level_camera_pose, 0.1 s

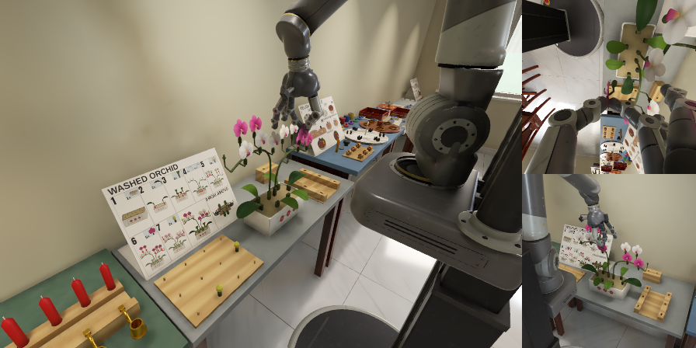R 145 240 783, 20 97 16, -78 6 62, 0, tips 0 -13 175, 30 95 176, 0 9 177, -30 95 176. Base. Camera 642, 1 48 88, 100 -3 0
R536560446520597516422506562000t500500500i500500500m500500500r500500500 B500500500

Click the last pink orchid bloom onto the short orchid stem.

R532566457527595516422512561000t500522489m500467480
